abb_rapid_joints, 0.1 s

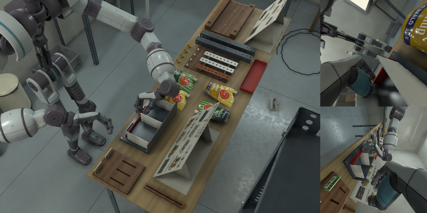R joints 16 71 -26 133 33 -30 -34, 577 -266 195, 84 -14 -53, 17 98 1, 34, tips 21 31 153, 30 85 154, 5 85 154. L joints 65 27 -69 75 107 -100 -148, 597 32 28, -5 -52 -85, 100 -6 -3, 0, tips 22 -46 152, 29 -66 153, 6 -65 154. Torso joints 562. Base. Camera 1216 -812 1499, -30 51 -81, 87 50 -1
T_ROB_R: MoveAbsJ [15.8,70.6,-25.5,132.8,32.8,-29.9,-34.5], vmax, fine, tool0;
T_ROB_R: g_MoveTo 34.3;
T_ROB_R: Set_thumb [21.4,30.7,152.8];
T_ROB_R: Set_index [30.1,85.5,154.5];
T_ROB_R: Set_middle [5.3,85.2,154.0];
T_ROB_L: MoveAbsJ [64.6,27.1,-68.8,75.1,106.7,-99.5,-148.0], vmax, fine, tool0;
T_ROB_L: g_MoveTo 0.0;
T_ROB_L: Set_thumb [21.6,-46.1,152.4];
T_ROB_L: Set_index [28.8,-65.5,153.5];
T_ROB_L: Set_middle [6.4,-65.2,154.4];
Set_torso [561.6];
Set_base [0.0,0.0,0.0];

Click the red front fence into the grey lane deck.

T_ROB_R: MoveAbsJ [15.6,70.6,-25.4,132.8,32.6,-29.9,-34.4], vmax, fine, tool0;
T_ROB_R: Set_thumb [21.4,30.1,152.8];
T_ROB_R: Set_index [30.1,84.7,154.6];
T_ROB_R: Set_middle [5.3,84.5,154.0];
T_ROB_L: MoveAbsJ [64.6,27.3,-68.7,75.7,106.8,-99.6,-147.5], vmax, fine, tool0;
T_ROB_L: Set_thumb [24.6,-71.2,142.3];
T_ROB_L: Set_index [28.6,-49.8,146.7];
T_ROB_L: Set_middle [6.2,-55.4,149.2];
Set_base [0.0,0.1,0.0];
